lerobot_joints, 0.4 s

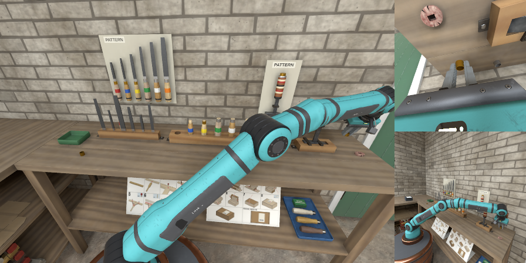R joints 88 47 43 23 79 -67, 185 -1059 70, 40 -18 -90, 40 91 -1, 18. Camera -296 -140 507, 83 -26 -49, -31 -95 -1
{"j1.pos": 88.0, "j2.pos": 47.2, "j3.pos": 42.5, "j4.pos": 23.5, "j5.pos": 78.7, "j6.pos": -66.6, "grip.pos": 17}

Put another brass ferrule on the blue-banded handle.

{"j1.pos": 91.1, "j2.pos": 38.5, "j3.pos": 48.5, "j4.pos": 23.8, "j5.pos": 82.7, "j6.pos": -68.3, "grip.pos": 0}
